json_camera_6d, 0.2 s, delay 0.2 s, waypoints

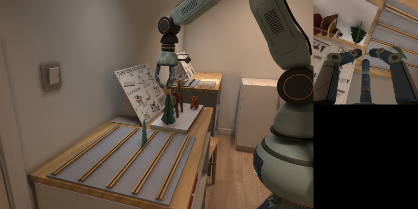R 43 -86 1003, -4 97 26, -49 21 -85, 18, tips 0 -18 147, 15 8 147, -14 8 147. Base. Camera 422, 0 -96 -29
{"arm": {"position": [0.043, -0.086, 1.003], "rotation": [0.869, 0.160, -0.468, -0.493, 0.205, -0.845], "gripper": 0.018, "thumb": [0.000, -0.018, 0.147], "index": [0.015, 0.008, 0.147], "middle": [-0.014, 0.008, 0.147]}, "base": [0.000, 0.000, 0.000]}

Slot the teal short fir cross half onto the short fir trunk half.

{"arm": {"position": [0.013, -0.069, 0.945], "rotation": [0.592, 0.294, -0.751, -0.804, 0.140, -0.578], "gripper": 0.021, "thumb": [0.000, -0.017, 0.147], "index": [0.016, 0.009, 0.147], "middle": [-0.016, 0.009, 0.147]}, "base": [0.001, -0.001, 0.001]}
